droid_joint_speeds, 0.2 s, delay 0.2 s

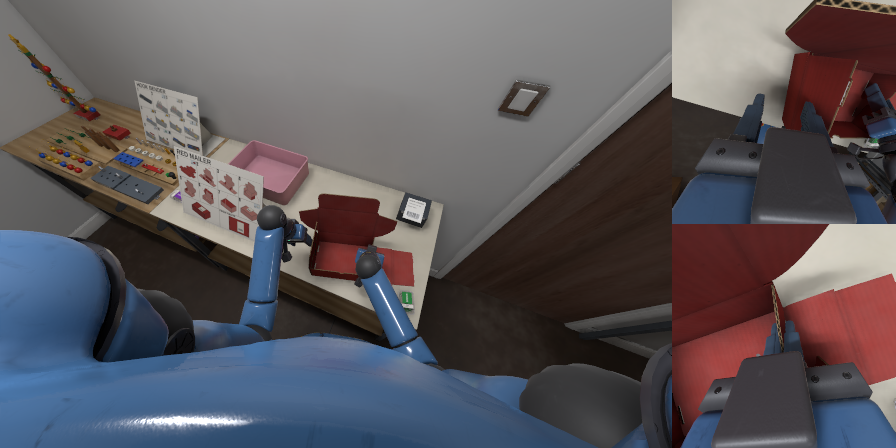R joints -31 -4 96 -25 -63 44, 498 -65 33, 60 -9 -79, -13 -99 1, 7. L joints 4 -2 117 13 -103 3, 457 195 126, 22 -20 -96, 3 -98 21, 54. Torso joints 676. Base. Camera 96 10 848, 53 9 -84, 16 -99 0

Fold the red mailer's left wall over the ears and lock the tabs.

[0.00, 0.00, 0.00, 0.00, 0.00, 0.00, 1.00, -0.10, -0.05, 0.04, -0.10, 0.11, 0.04, 0.43, 0.000, 0.000, 0.000, 0.00]
